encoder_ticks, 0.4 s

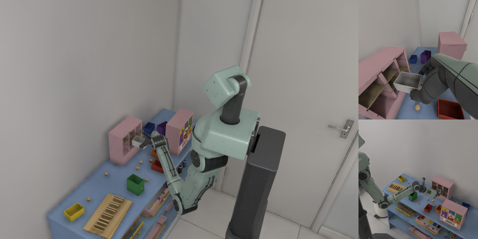R joints 41 11 106 -12 -66 68, 564 -422 146, 64 -6 -76, -9 -100 0, 28, tips 20 24 148, 20 89 150, 8 54 75, -14 51 67. Torso joints 666. Base. Camera -113 918 1375, 27 -77 -57, -92 -38 8
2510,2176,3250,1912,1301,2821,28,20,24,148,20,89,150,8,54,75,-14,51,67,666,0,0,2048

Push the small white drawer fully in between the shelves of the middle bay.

2505,2179,3243,1908,1307,2830,13,22,47,143,23,67,145,8,54,76,-14,51,67,666,0,0,2048
